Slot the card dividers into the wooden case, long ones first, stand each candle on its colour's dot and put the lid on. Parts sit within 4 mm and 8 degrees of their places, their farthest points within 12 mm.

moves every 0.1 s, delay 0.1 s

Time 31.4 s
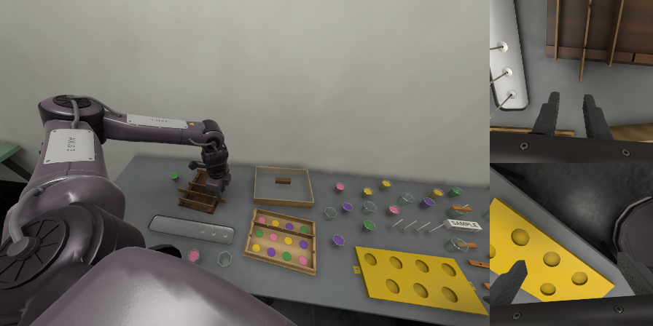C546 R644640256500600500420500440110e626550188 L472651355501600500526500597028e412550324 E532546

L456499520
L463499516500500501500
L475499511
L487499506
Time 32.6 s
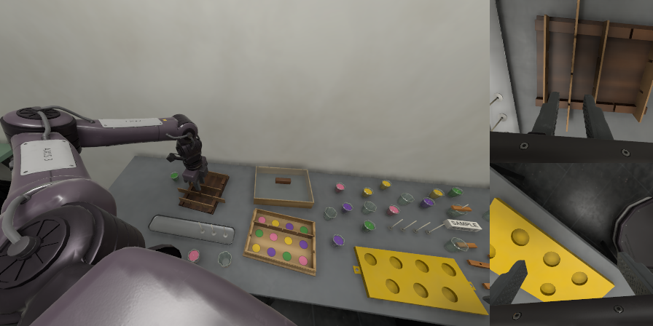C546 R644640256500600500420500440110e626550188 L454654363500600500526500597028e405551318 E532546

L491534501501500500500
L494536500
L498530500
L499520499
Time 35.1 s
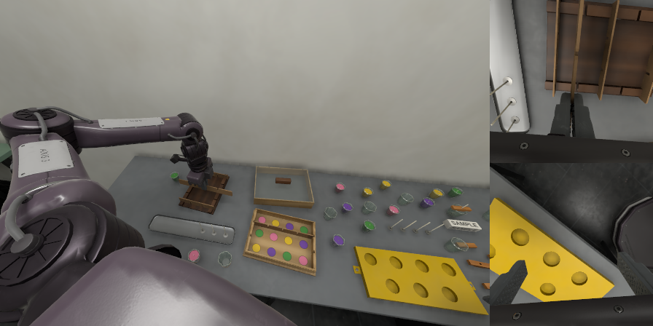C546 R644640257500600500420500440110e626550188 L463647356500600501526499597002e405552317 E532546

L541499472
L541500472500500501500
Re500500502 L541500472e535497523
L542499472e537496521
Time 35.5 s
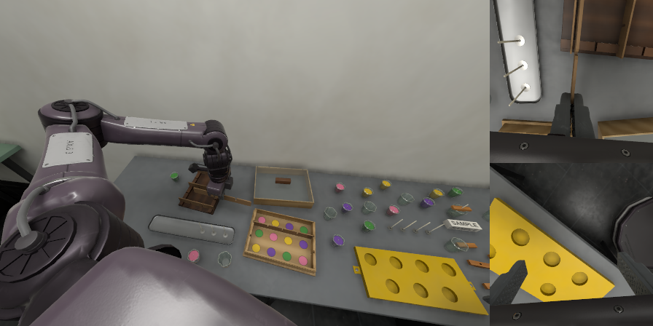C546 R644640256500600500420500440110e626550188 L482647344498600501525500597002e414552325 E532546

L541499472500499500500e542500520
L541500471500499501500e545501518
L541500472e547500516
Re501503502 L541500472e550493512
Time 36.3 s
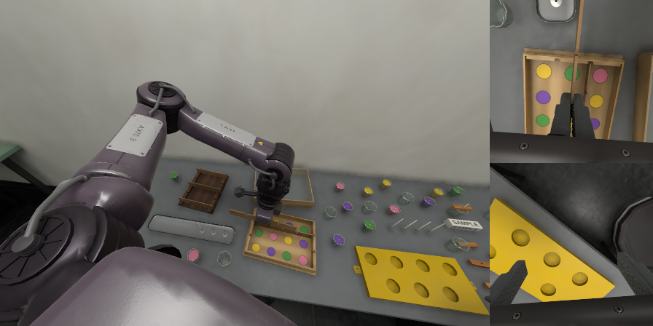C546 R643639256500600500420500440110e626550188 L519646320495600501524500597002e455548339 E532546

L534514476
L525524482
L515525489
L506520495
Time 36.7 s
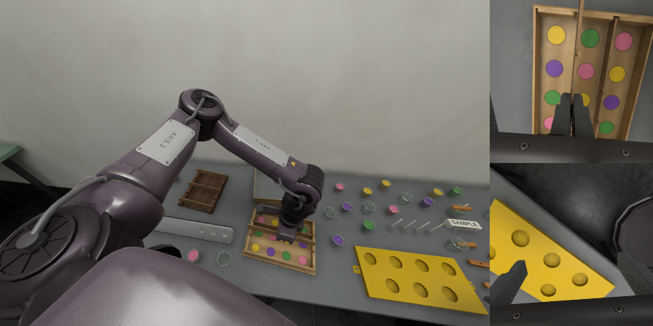C546 R643640256500600500420500440110e625550188 L533655311494600501524500597002e475551337 E532546

L501512499
L499505499
hold
hold
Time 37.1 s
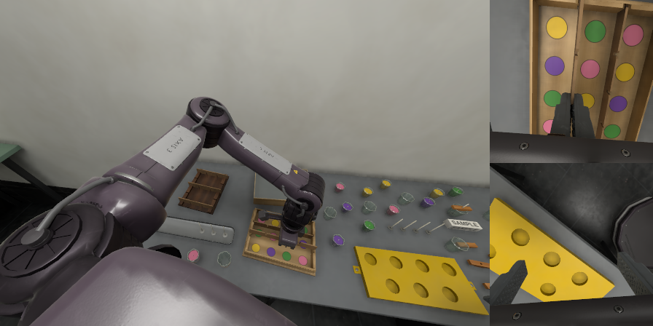C546 R643639256500600500420500440110e626550188 L535660310495600501524500597002e479555335 E532546

hold
L499505500
L499510500500501500500
L499510499
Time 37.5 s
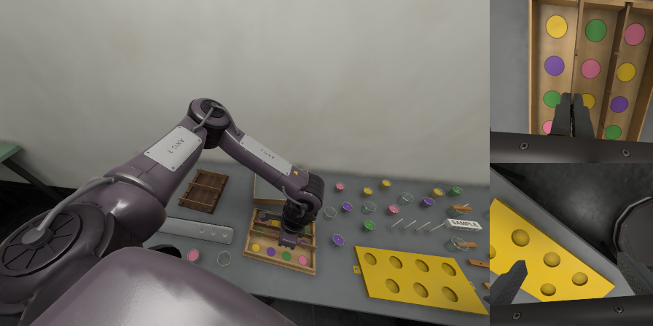C546 R643640256500600500420500440110e625550188 L535661310495600501524500597002e479556335 E532546

L500507499
L501504499
L501501499
hold
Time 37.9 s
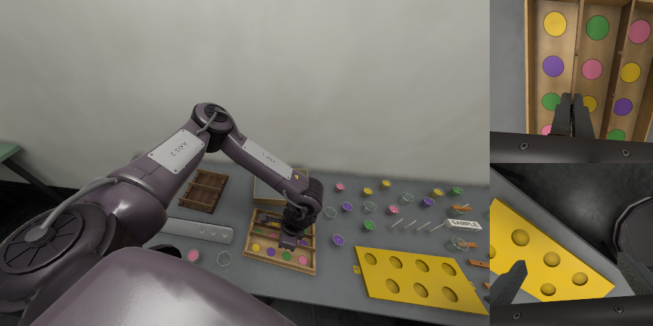C546 R643640256500600500420500440110e625550188 L535664310495600501524500597002e480558335 E532546

L500499499
L500501499
L499503499
L498509500500500498500
L498513500499500497500
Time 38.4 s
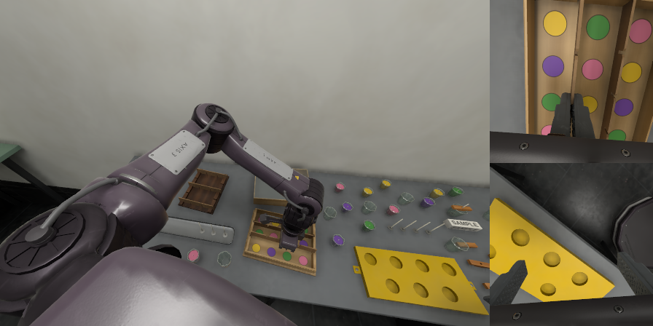C546 R643640256500600500420500440110e626550188 L536665309495600501524500597002e481559334 E532546

L498514500499500497500
L497514500500500497500e499505500
L498510500e502504499
L499505500
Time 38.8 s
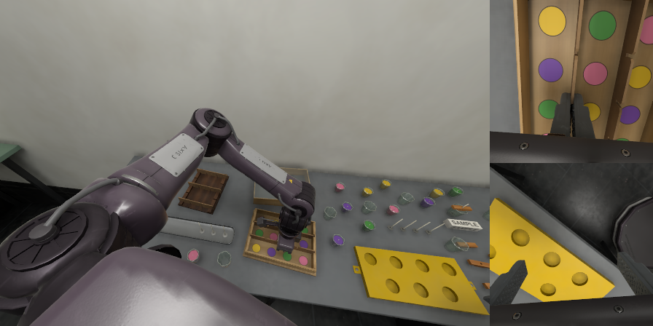C546 R643639256500600500420500440110e625550188 L535671310499600500524500597002e479561335 E532546

hold
hold
hold
L498501500499500500526
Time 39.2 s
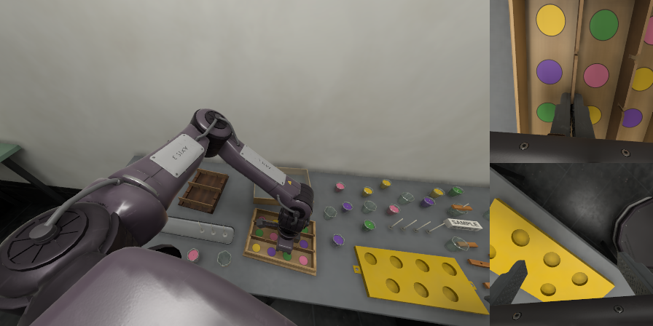C546 R643639257500600500420500440110e625550188 L535672310500600501524499597002e479562335 E532546

hold
hold
hold
hold
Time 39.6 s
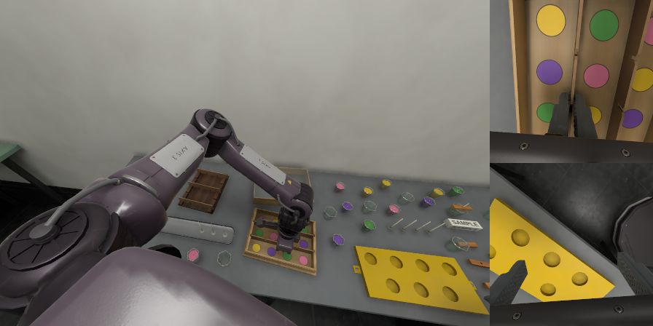C546 R643639257500600500420500440110e625550188 L535672310499600500524500597013e479562335 E532546

hold
L499498499
L499492499
L499483500
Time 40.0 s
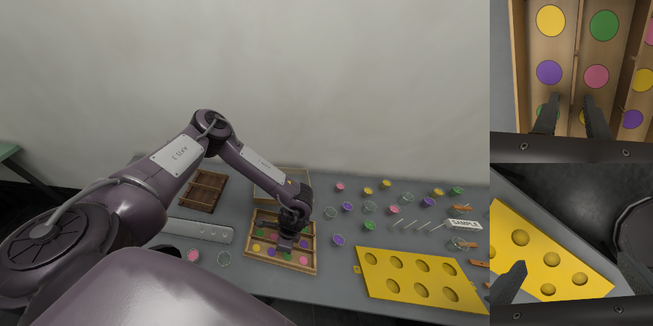C546 R643639256500600500420500440110e625550188 L535672310500600500524500597028e479562335 E532546

L497471501
L495463504
L487465513e482477506
L478473523e472479507
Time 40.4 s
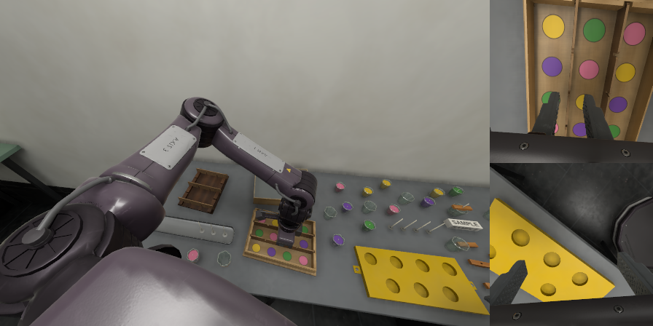C546 R643639256500600500420500440110e625550188 L534659311500600500524500597028e475556336 E532546

L470484532e464484506
L466493537
L465498539
L465499538
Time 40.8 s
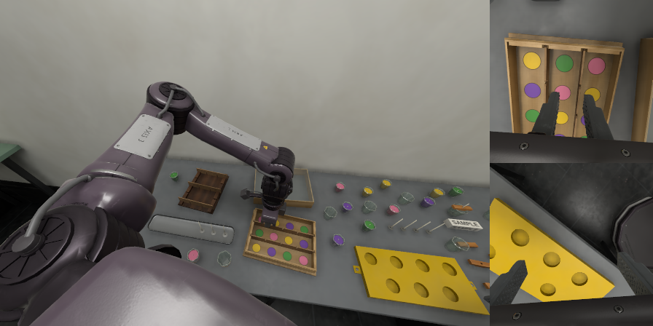C546 R643639256500600500420500440110e626550188 L521653326500600500524500597028e459549339 E532546

L465499538
L465500538e470496496
L465500539500501500500e474495495
L465500539e478496495
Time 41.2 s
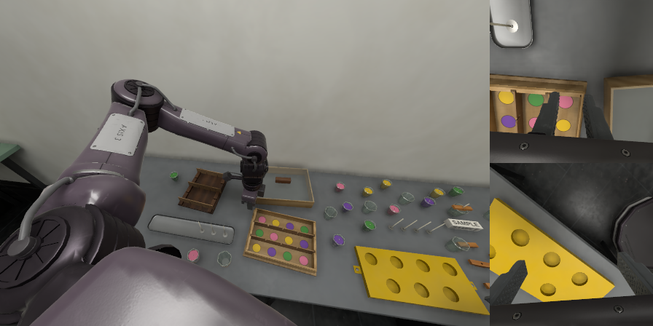C546 R643639256500600500420500440110e626550188 L506652343500600499525501597028e443547337 E532546

L465500538
L465500538
L465500538
L466499539e486507496
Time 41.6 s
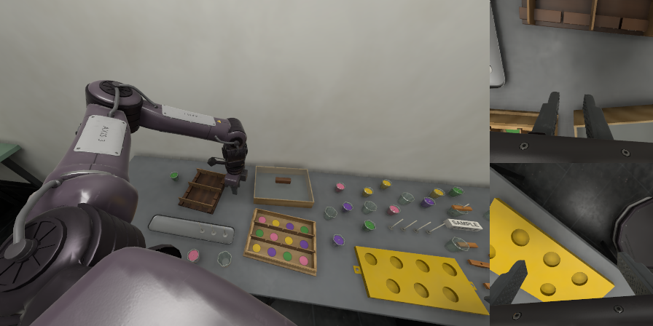C546 R643639256500600500420500440110e626550188 L490653360500600499525501597028e433546334 E532546

L466499538e490508497
L465500537e496502499
L465500538e501501501
L466499538e504505503
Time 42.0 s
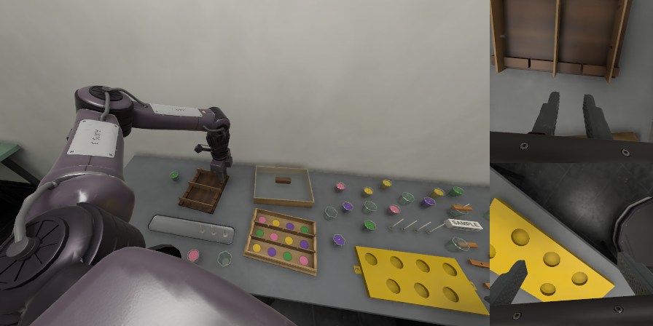C546 R644639256500600500420500440110e626550188 L473653380500600499525501597028e428548333 E532546

L467500536e508509504
L470500533e512508506
L478500524501501500500e512504505
L487498514
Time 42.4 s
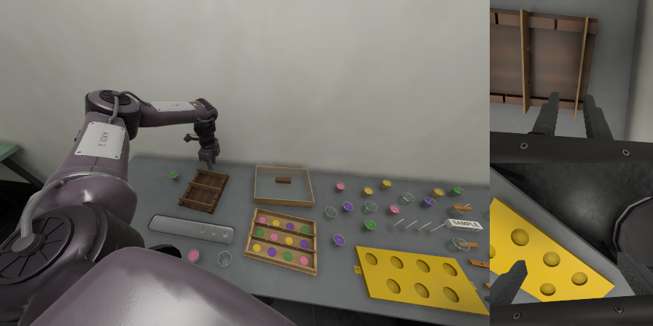C546 R644639256500600500420500440110e626550187 L461653393500600499525501597028e430550333 E532546

L494498506
hold
hold
hold
hold
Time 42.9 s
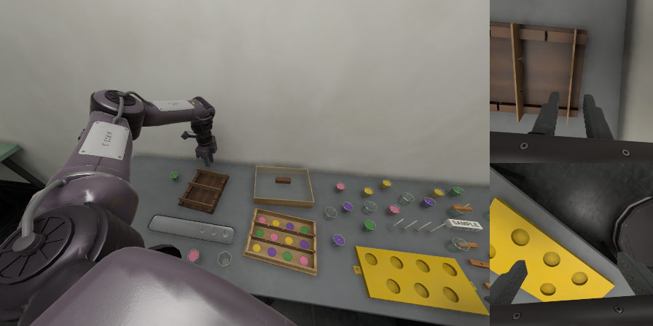C546 R644639256500600500420500440110e626550187 L459653396500600500526500597028e432551334 E532546

hold
L500500498
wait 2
L499499498
hold
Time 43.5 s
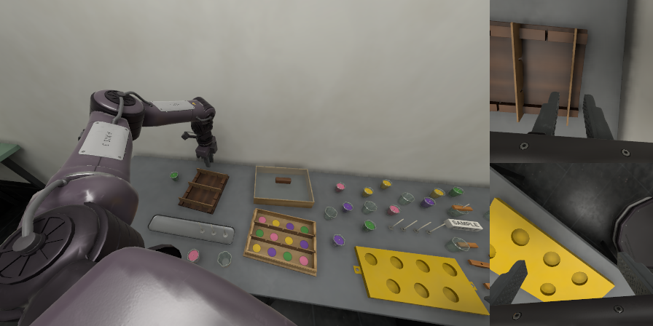C546 R643639256500600500420500440110e626550187 L459653396500600500526500597028e431551334 E532546

hold
L500507499
L500518499
L500531498
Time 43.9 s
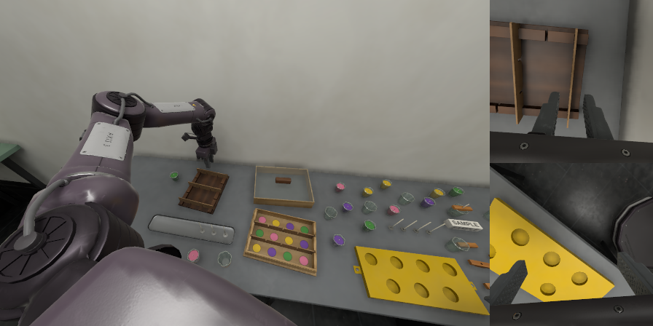C546 R644639256500600500420500440110e626550188 L459656396500600500526500597028e432552334 E532546

L500539498
L500533499
L500521499
L500510498
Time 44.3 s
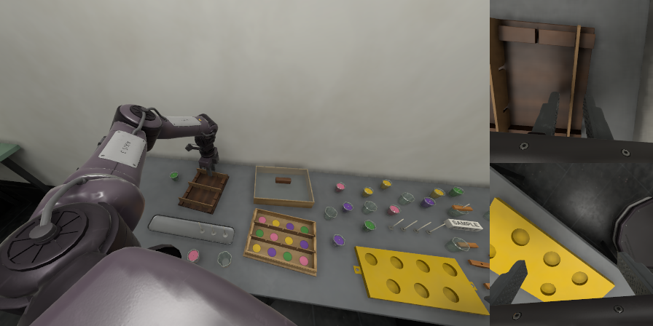C546 R643639256500600500420500440110e626550187 L459671396500600499526501597028e437560335 E532546

L499502498
hold
hold
L499499499500500500472
hold
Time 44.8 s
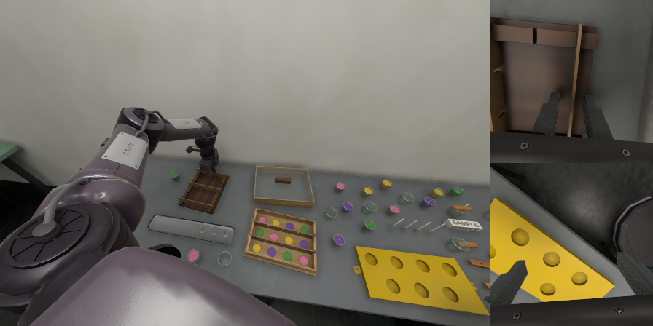C546 R644639256500600500420500440110e626550188 L459672396500600500526500597028e438562335 E532546

hold
hold
hold
hold
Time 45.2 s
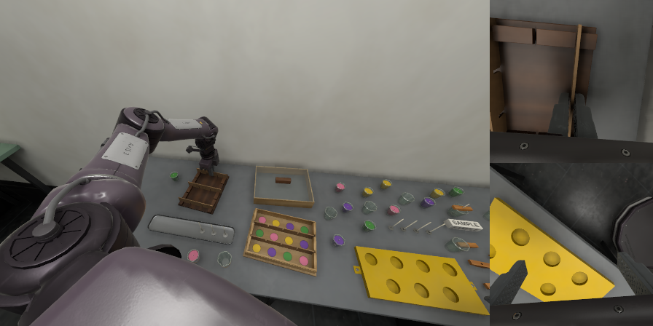C546 R643639256500600500420500440110e626550187 L459672396500600500526500597003e438562335 E532546

L500498499
L500492499
L500483498
L500470498
